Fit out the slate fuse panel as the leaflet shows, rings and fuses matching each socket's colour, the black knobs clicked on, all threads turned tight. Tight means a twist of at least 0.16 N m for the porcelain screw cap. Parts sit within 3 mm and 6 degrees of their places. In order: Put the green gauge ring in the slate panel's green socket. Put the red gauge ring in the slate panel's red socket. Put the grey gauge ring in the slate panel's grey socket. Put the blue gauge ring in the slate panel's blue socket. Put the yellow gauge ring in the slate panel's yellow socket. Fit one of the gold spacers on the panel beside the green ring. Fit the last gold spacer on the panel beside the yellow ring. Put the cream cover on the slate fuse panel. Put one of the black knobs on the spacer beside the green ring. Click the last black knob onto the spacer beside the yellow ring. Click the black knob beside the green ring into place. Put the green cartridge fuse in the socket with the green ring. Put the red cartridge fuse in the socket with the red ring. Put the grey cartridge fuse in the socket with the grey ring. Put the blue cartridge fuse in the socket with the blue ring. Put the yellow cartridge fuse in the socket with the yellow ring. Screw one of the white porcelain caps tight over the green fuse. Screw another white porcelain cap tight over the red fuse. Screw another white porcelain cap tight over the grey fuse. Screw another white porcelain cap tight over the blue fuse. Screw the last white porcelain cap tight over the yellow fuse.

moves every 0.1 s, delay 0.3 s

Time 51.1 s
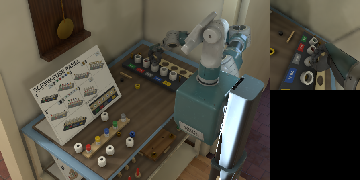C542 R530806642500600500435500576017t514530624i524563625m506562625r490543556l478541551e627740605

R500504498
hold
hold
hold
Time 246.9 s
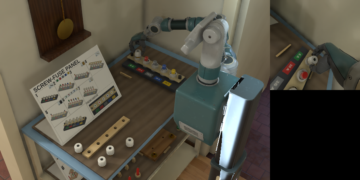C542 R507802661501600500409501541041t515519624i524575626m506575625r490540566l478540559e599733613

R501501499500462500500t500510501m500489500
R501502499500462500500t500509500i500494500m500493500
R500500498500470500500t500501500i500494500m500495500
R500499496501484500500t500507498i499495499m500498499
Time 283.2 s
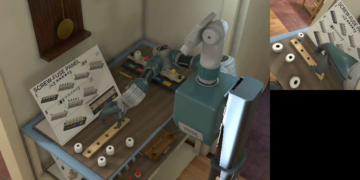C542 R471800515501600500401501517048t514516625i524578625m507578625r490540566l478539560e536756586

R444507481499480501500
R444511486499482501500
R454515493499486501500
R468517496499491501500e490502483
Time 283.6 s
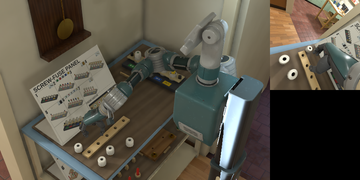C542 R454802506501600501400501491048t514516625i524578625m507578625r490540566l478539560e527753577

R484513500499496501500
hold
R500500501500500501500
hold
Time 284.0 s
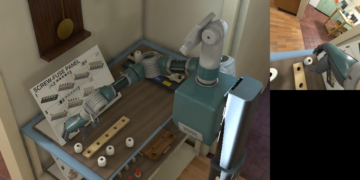C542 R439808504501600500403501477048t514516625i524578625m507578625r490540566l478539560e522754570

hold
hold
hold
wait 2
R501501500
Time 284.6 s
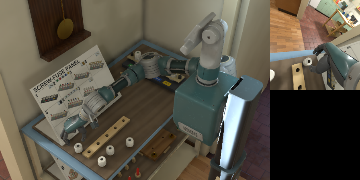C542 R439808504500600500403500477048t514516625i524578625m507578625r490540566l478539560e522754570

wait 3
R505506497
R508514495
R508520496
R504519498
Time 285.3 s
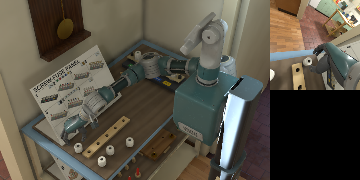C542 R439808504500600500403500477048t514516625i524578625m507578625r490540566l478539560e522754570

R502513499
hold
R500500499
hold
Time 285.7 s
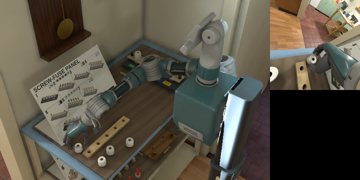C542 R442816503500600500403500477048t514516625i524578625m507578625r490540566l478539560e524759569

hold
Rt501506500i500494500m500494500
Rt501512500i500489500m500489500
Rt500512500i500488500m500488500
Rt500504499i500498499m500498499
Rt501509497i499497498m500497498r500500498l501501498
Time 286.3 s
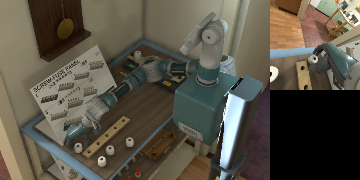C542 R441816503500600500403500477041t515519625i524575625m507575625r490540566l478539560e524759569

Rt502517495i499493498m499494497r500500497
Rt502518495i499491498m499492497r500500497l501500497
Ri499490498m499491497r500500497l500500498
Ri498489498r500500497l500500498
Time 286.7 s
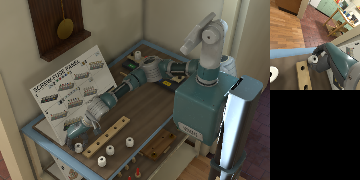C542 R441816503500600500403500477028t515526624i524570625m506569625r490540564l479540558e524759569

Rr500500497l500500498
Ri499490498r500500497l501501498
hold
Rt501518495r500501498l500501498
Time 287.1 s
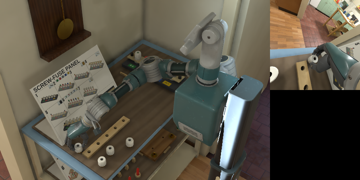C542 R441816503500600500403500477028t516526624i524569625m506568624r490540561l479540555e524759569

R501498499
R501490500
R502480502r499501498l500501498
R508472513500499500500
R515471527500498500500e513482530
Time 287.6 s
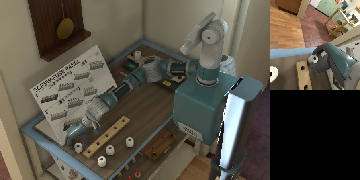C542 R441816503500600500403500477027t515526624i524569625m505568624r491541558l479541553e524758569

R522474541500497500500m501493498r500502499e522480540
R526478547500496500500e529484542
R527481549500496499500e535488541
R527484549500496499500e537488538
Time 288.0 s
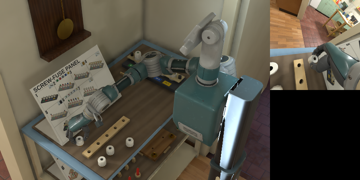C542 R446804513500600500403500475028t515526624i524569625m506568625r490542556l478542551e528752580

R527485550500496499500
R528486550500496500500
R527485550500496500500
R527486549500496500500
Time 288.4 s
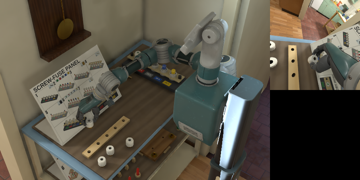C542 R457798533500600500405500469028t515526624i524569625m507569625r490543555l478542551e543747596

R527487549500495499500e543487522
R527488550500496499500
R527489550500496500500
R527493549500496500500
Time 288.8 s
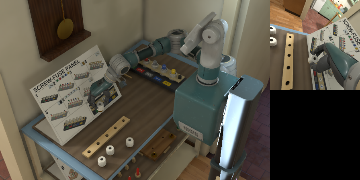C542 R468792554500600500407500464028t515526624i524569625m507569625r490543555l478542551e561743606

R523501541500496499500
R516506530
R508506515
hold
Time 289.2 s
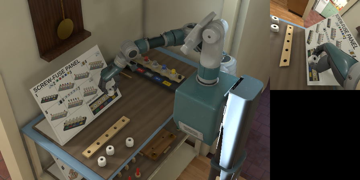C542 R478790574500600500409499459028t515526624i524569625m507569625r490543555l478542551e578741611

hold
hold
hold
hold
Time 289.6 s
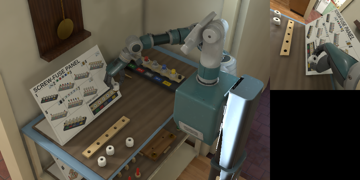C542 R480791578500600500409500458028t515526624i524569625m507569625r490543555l478542551e580741612

hold
R500499498
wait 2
R500498498e499496500
R500491498e499490500
R500482498e500482500
R500475498e501476500
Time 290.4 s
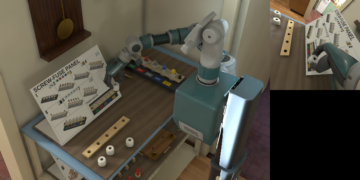C542 R480791578501600500409500458028t515526624i524569625m507569625r490543555l478542551e580741612

R500471499e501473500
R501469499e501473500
R501472499e501475500
R500476498e500476500
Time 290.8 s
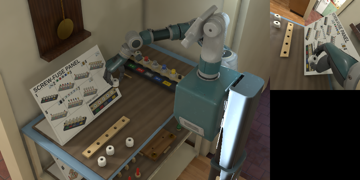C542 R480782578500600500409500458028t515526624i524569625m507569625r490543555l478542551e580732612

R500482498e500479500
R500489498e500486500
R500496499t502517496i498489497
R500499499
